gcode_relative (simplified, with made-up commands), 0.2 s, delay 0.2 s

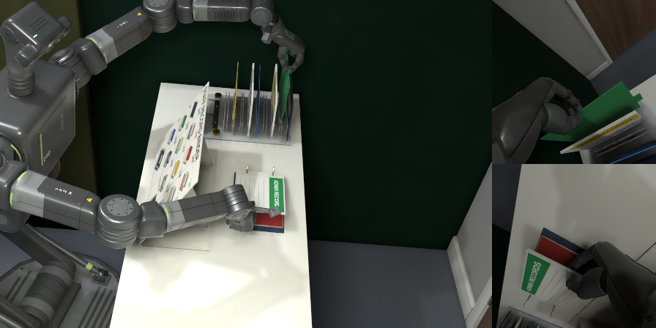R 619 115 55, 2 94 -34, 6 -34 -94, 1, tips 14 38 124, 23 54 125, 5 54 126, -10 43 56, -22 42 51. L 609 586 224, -1 7 -100, -98 -22 0, 0, tips 16 -40 124, 24 -52 125, 7 -52 124, -10 -42 56, -22 -42 51. Base. Camera 795 -1130 1383, -12 72 -68, 97 24 9

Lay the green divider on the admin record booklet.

T1 G91 G1 X0.9 Y-7.6 Z2.1 A0.0 B0.0 C0.0 S5.9
T1 M100 (thumb) 0.1 -2.1 0.2
T1 M100 (index) 0.1 2.1 0.5
T1 M100 (middle) 0.0 2.1 0.5
T2 G91 G1 X-14.9 Y-14.0 Z50.9 A-3.3 B1.9 C3.9 S0.5
